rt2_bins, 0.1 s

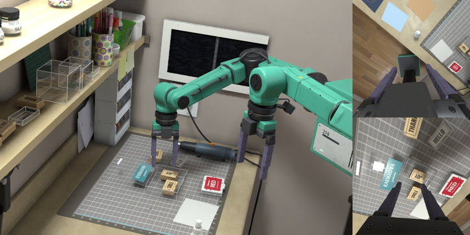R 371 -489 76, 1 11 -99, -90 43 4, 54. L 385 -72 288, 0 0 -100, 0 -100 0, 80. Camera 1287 887 981, -52 -75 -41, -85 52 10

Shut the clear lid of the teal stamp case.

0 132 128 129 122 134 140 84 128 128 128 128 128 128 0
